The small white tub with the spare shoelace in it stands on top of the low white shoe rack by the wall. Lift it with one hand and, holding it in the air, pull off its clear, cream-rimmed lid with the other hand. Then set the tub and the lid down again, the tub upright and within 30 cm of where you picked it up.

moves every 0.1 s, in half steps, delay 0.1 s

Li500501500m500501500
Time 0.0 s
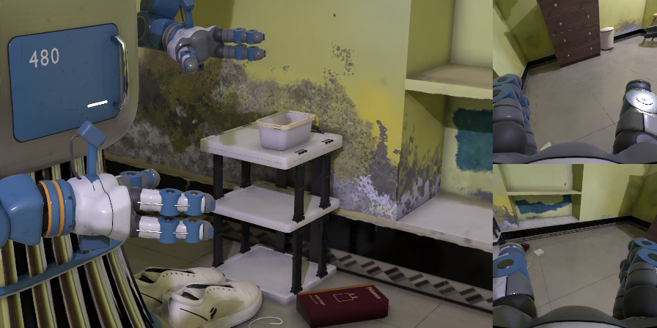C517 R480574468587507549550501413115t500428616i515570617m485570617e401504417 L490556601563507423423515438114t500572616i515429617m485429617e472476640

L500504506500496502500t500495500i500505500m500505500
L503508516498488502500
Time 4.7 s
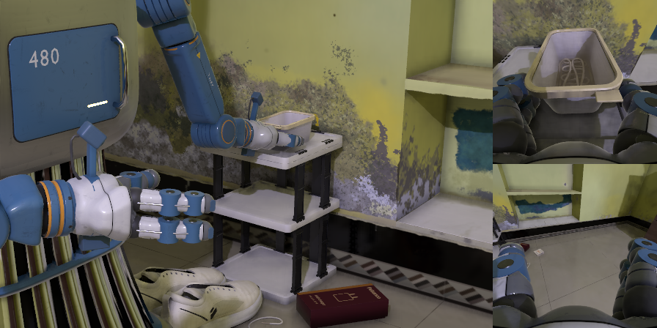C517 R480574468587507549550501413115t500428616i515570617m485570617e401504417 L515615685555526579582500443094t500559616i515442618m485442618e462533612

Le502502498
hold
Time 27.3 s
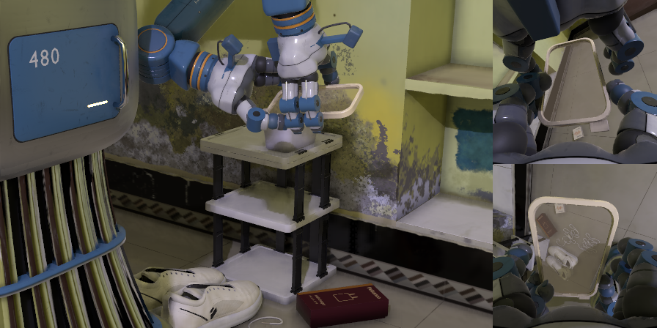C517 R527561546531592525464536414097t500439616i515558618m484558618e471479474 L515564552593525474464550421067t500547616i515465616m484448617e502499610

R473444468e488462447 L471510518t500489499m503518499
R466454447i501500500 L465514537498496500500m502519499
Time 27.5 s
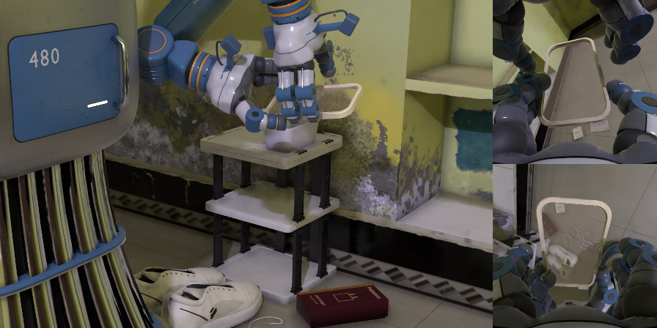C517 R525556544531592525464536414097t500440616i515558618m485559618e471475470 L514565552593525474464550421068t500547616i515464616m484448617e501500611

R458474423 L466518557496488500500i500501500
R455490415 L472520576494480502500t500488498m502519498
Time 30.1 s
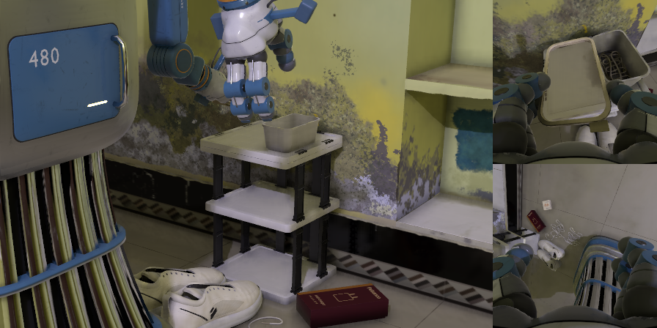C517 R509550513531592525464536414096t500440616i516558618m485559618e456466440 L492595688553550569572515433068t500547616i515464616m485448617e458491642

L513564537
L514558519
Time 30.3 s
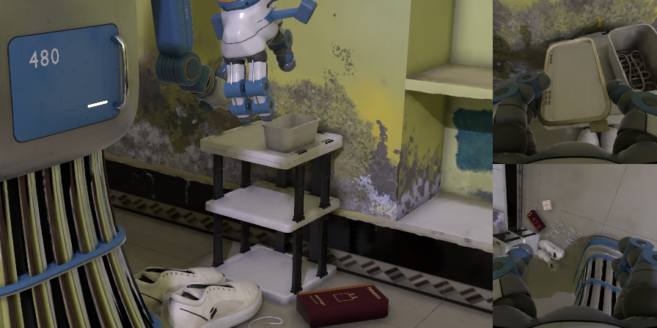C517 R509550513531592525464536414096t500440616i516558618m485559618e456466440 L493599694549551570576514436068t500547616i515464616m485448617e457498640

L511550511500500502500
L511538507
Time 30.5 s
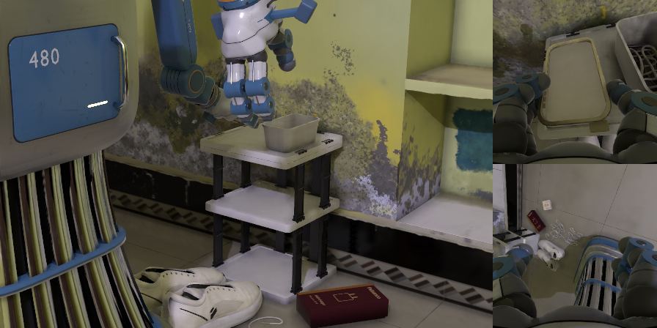C517 R509550513531592525464536414096t500440616i516558618m485559618e456466440 L494606698549552570577514437068t500547616i515464616m485448617e458507636

L508530505
L506522506
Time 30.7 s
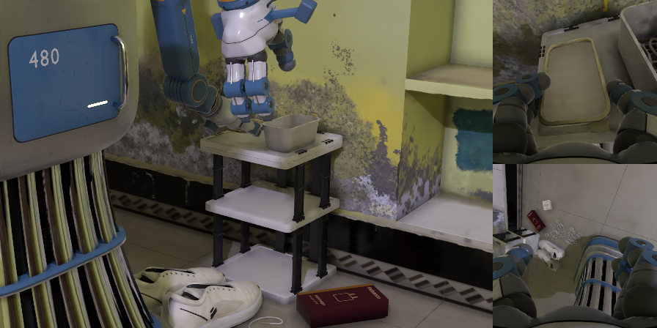C517 R509550513531592525464536414096t500440616i516558618m485559618e456466440 L496612699548552570576514437068t500547616i515464616m485448617e458513632

L504516504
L502510502
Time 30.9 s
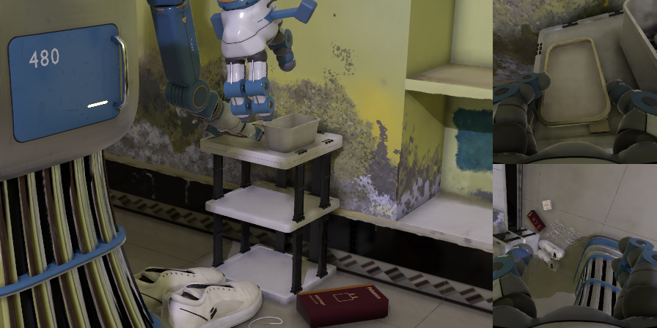C517 R509550513531592525464536414096t500440616i516558618m485559618e456466440 L496614700548552570576514437068t500547616i515464616m485448617e458517629

hold
hold
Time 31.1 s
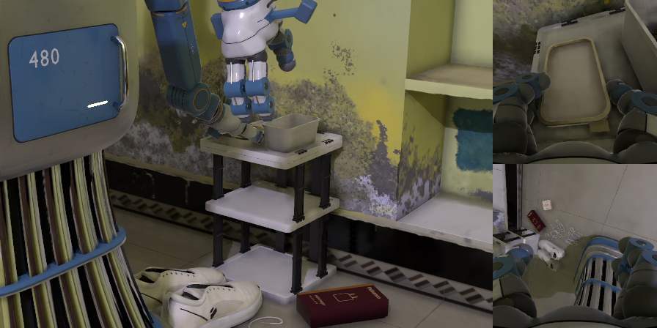C517 R509550513531592525464536414096t500440616i516558618m485559618e456466440 L497616700548552570576514437068t500547616i515464616m485448617e458519628

Lt500490499i500501500m502517499
Lt500495500m501508500
Lt500501500i500499500m500500501
Lm500499500
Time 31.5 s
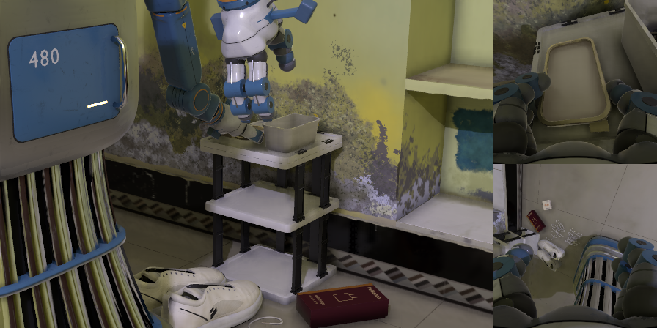C517 R509550513531592525464536414096t500440616i516558618m485559618e456466440 L497616700548552570576514437068t500547616i515464616m485448617e458519627

Lt500502500i500497500m500499500
Lt500503500i500497500m500499500
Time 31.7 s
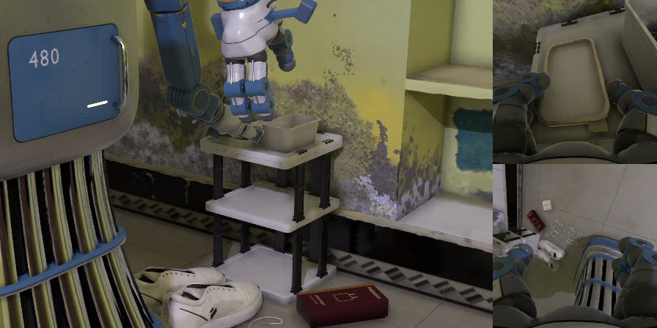C517 R509550513531592525464536414096t500440616i516558618m485559618e456466440 L497616700548552571576514437070t500547616i515464616m485446617e458519627

Lt500505500i500495500m500497500
Lt500511500i500485501m500492500
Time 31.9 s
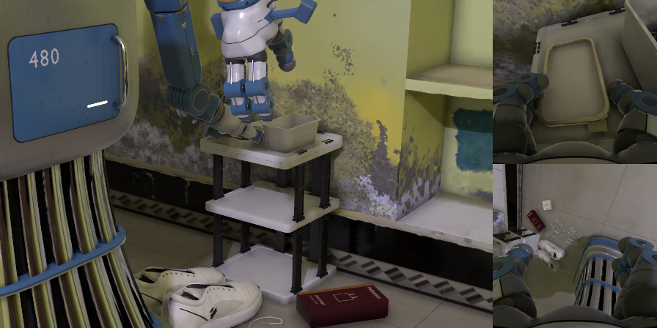C517 R509550513531592525464536414096t500440616i516558618m485559618e456466440 L497616700548552570576514437072t500548615i515462616m485445617e458519627

Lt500512500i500484501
Lt500512500m500496500
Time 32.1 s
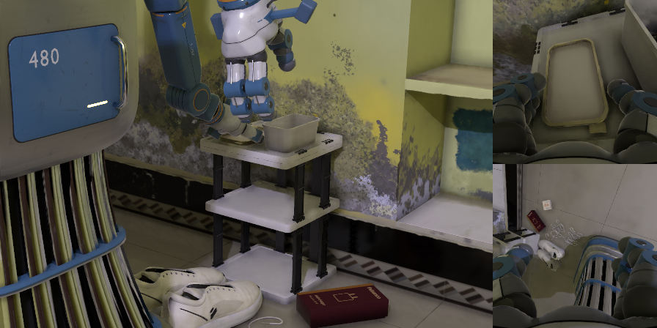C517 R509550513531592525464536414096t500440616i516558618m485559618e456466440 L497616700548552571577514437080t500552616i515456617m485441617e458519627

Lt500509499m500501500
Lm500504500
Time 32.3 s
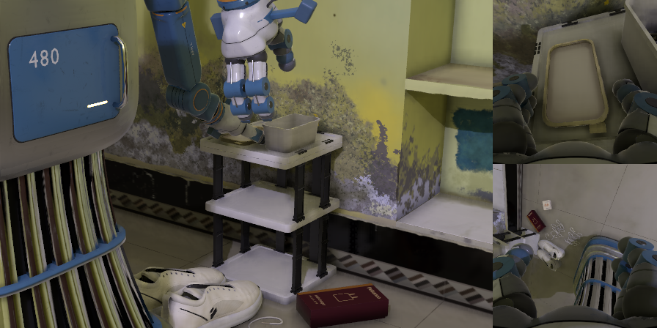C517 R509550513531592525464536414096t500440616i516558618m485559618e456466440 L497615701548552571577514437092t500557616i515448617m485438617e458519628

Lm500505500
Lm500505500
